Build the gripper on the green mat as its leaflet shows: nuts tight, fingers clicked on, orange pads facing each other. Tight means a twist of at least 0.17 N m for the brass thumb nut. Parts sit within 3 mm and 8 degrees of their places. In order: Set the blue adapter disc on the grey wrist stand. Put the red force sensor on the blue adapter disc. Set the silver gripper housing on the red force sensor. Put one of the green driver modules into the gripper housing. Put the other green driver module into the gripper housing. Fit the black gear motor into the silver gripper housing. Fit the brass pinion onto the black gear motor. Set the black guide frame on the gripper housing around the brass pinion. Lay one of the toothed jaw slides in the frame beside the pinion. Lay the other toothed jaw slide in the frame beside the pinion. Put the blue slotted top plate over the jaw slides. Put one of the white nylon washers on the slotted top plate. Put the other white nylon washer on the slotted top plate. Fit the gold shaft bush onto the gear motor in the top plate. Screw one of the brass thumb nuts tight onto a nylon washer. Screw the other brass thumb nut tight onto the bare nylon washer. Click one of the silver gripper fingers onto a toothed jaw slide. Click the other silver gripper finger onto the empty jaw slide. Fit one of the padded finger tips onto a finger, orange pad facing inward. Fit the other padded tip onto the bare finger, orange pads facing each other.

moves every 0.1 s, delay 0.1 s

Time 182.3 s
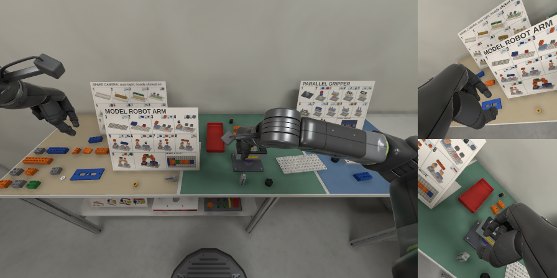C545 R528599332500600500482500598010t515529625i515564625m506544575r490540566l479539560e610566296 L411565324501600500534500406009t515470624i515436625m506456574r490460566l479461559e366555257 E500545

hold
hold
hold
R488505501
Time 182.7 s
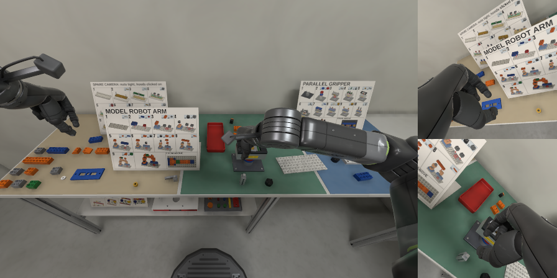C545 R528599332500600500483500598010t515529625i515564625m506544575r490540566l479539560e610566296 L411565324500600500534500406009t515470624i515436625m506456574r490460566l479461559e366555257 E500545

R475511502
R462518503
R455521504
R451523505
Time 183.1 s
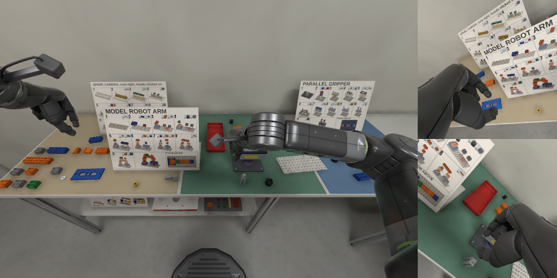C545 R520603333500600500483500598010t515529625i515564625m506544575r490540566l479539560e602569301 L411565324500600500534500406009t515470624i515436625m506456574r490460566l479461559e366555257 E500545

R450524505e452513521
R450524505e451512517
R450523505e451513513
R450523505e451512510
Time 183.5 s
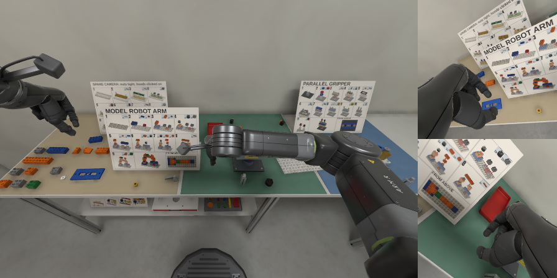C545 R500613335501600500483500598010t515529625i515564625m506544575r490540566l479539560e583574310 L411565324500600500534500406009t515470624i515436625m506456574r490460566l479461559e367555257 E500545

R450524504
R450524505
R451524504
R455528504
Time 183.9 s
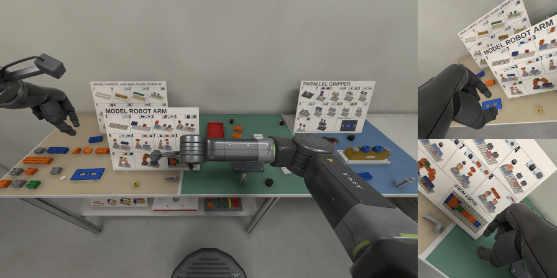C545 R480622337501600500483500598010t515529625i515564625m506544575r490540566l479539560e564579312 L411565324500600500534500406009t515470624i515436625m506456574r490460566l479461559e367555257 E500545

R463532503
R478534502e477513493
R490530501
R499519500
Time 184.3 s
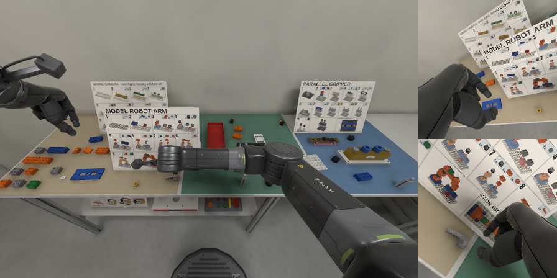C545 R465635338501600500483500598010t515529625i515564625m506544575r490540566l479539560e549585310 L411565324500600500534500406009t515470624i515436625m506456574r490460566l479461559e367555257 E500545

R501508499
hold
hold
hold
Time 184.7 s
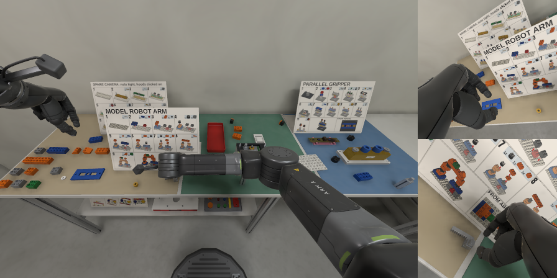C545 R464640338500600500483500598010t515529625i515564625m506544575r490540566l479539560e548588309 L411565324500600500534500406009t515470624i515436625m506456574r490460566l479461559e367555257 E500545

R497507499500498500500
R494516499
R494522498500498500500
R496521499t500504500i500497500
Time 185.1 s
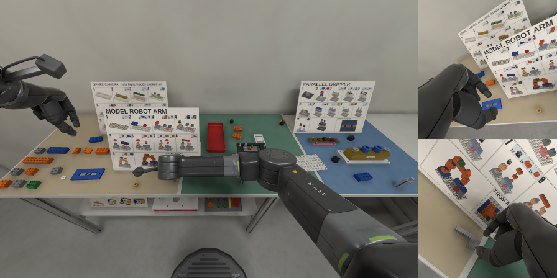C545 R462644338501600500481500598010t515529625i515564625m506544575r490540566l479539560e547589308 L411565324500600500534500406009t515470624i515436625m506456574r490460566l479461559e367555257 E500545

R499516499t500506500i500495500
R500511499t500506500i501495500
R501506499t500506500i501494500e499510495
R501503500t500502500i500498500e500511494
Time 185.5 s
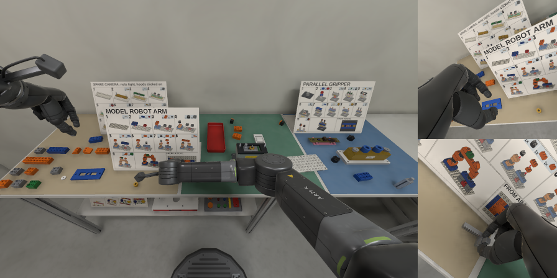C545 R461651338500600500480500598004t515533625i516560626m506544575r490540566l479539560e546592307 L411565324500600500534500406009t515470624i515436625m506456574r490460566l479461559e367555257 E500545

Rt501508498i501493498m500500499r500500499l500500499
Rt502514495i502488495m500500497r500500497l501500497
Rt502518493i503484493
R501501499i503485494m500500497r500500497l501501497
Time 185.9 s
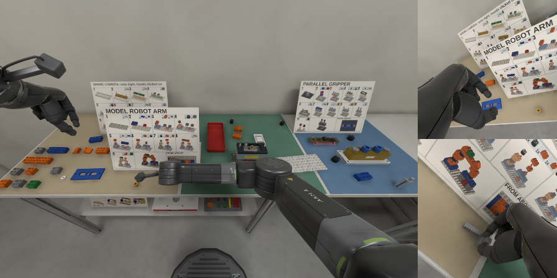C545 R461651338500600500480500598003t515534625i516559625m506544573r490540564l479539558e546595305 L411565324500600500534500406009t515470624i515436625m506456574r490460566l479461559e367555257 E500545

Ri502486495m500500497r500500497l501500497
R501500499m500500497r500500497
Rm500500497r500500497l500500498
R502497500
R502490500m500500497r500501497l500500498
